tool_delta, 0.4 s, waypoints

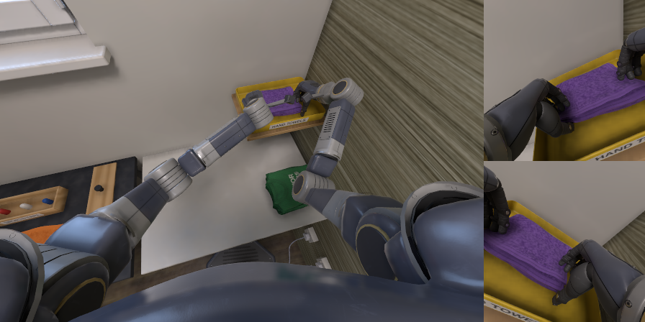R 229 510 576, -17 96 24, -25 -27 93, 53, tips 7 -8 123, 21 65 128, 4 56 125, -13 56 122, -28 89 109. L 75 510 533, 22 92 33, 26 28 -93, 31, tips 10 -12 125, 21 -59 126, 4 -57 126, -13 -56 122, -28 -58 109. Base. Head -6 60. Camera 1664, 0 87 50, 100 0 0

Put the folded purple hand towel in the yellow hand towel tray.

R500500500500500500499t500500500i500501500m500500500r500500500l501500500 L500500500500500500512t498512500i500500500m500500501r500500500l500501500 B500500500
